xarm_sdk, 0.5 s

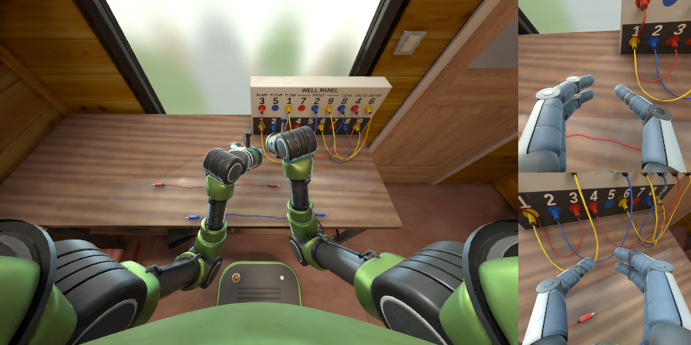R 549 -115 164, 62 -41 -67, -31 -91 27, 29, tips 0 -23 145, 12 22 147, -12 22 147. L 537 53 152, 81 15 -57, 5 -98 -19, 29, tips 0 23 146, 12 -23 147, -12 -23 146. Base. Head 0 56. Camera 104 0 638, 55 0 -83, 0 -100 0
right.set_servo_cartesian([549.0, -115.3, 164.0, 157.7, -43.8, -3.0])
right.set_gripper_position(193)
right.move_thumb(0.0, -23.3, 145.3)
right.move_index(11.5, 22.3, 146.8)
right.move_middle(-11.5, 22.5, 146.8)
left.set_servo_cartesian([536.6, 53.3, 152.1, -161.8, -53.1, -11.6])
left.set_gripper_position(193)
left.move_thumb(0.0, 23.2, 145.5)
left.move_index(11.5, -22.6, 146.9)
left.move_middle(-11.5, -22.5, 146.5)
base.move(0.0, 0.0, 0.0)
head.move(0.1, 56.2)

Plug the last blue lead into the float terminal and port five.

right.set_servo_cartesian([419.8, -179.0, 96.5, 152.6, -41.0, -32.6])
right.set_gripper_position(190)
right.move_thumb(0.0, -23.2, 145.3)
right.move_index(11.5, 21.8, 146.9)
right.move_middle(-11.5, 22.3, 146.8)
left.set_servo_cartesian([466.5, 153.9, 91.3, -153.8, -42.1, 15.2])
left.move_thumb(0.0, 23.1, 145.5)
left.move_index(11.5, -22.5, 147.0)
left.move_middle(-11.5, -22.7, 147.0)
base.move(0.1, 0.0, 0.0)
